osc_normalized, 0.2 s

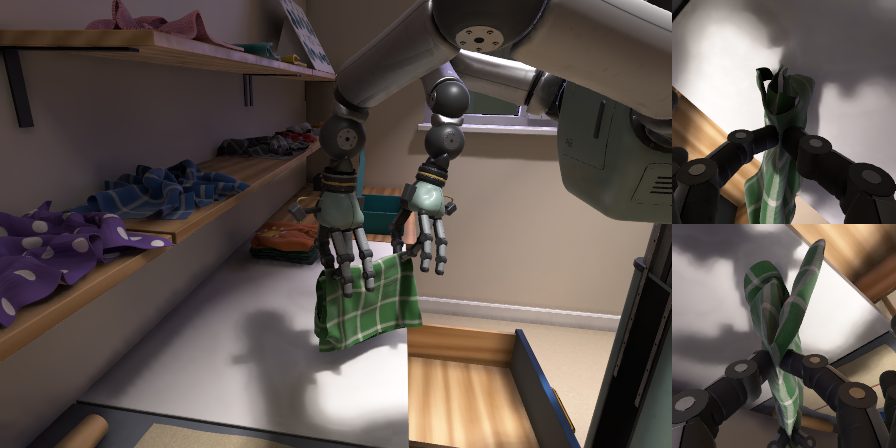R 437 43 960, 26 27 -93, -72 70 0, 0, tips 0 -15 145, 23 78 145, 0 3 147, -23 78 145. L 561 161 963, 4 4 -100, 71 -71 0, 0, tips 0 7 144, 23 -77 145, 0 -10 146, -23 -78 145. Base. Camera 445 797 1268, 16 -93 -32, -98 -18 2

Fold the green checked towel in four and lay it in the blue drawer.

[-0.008, -0.014, 0.001, -0.001, 0.002, 0.048, 1.00, 0.000, 0.000, 0.000, 0.000, 0.000, 0.000, 0.000, 0.000, 0.000, 0.000, 0.000, 0.000, -0.045, 0.008, -0.001, -0.001, -0.012, 0.048, 1.00, 0.000, 0.000, 0.000, 0.000, 0.000, 0.000, 0.000, 0.000, 0.000, 0.000, 0.000, 0.000, 0.000, 0.000, 0.000]
